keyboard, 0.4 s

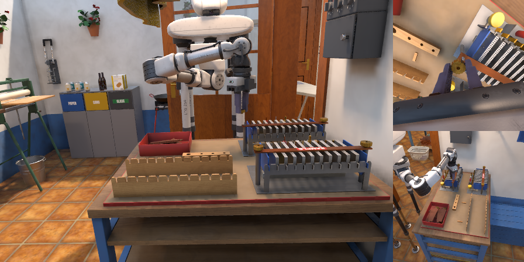R 158 208 952, -1 100 0, 76 1 65, 27. Base. Camera 391, -1 29 96, 100 5 0

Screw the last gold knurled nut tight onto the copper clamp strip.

> d8 q6 x26
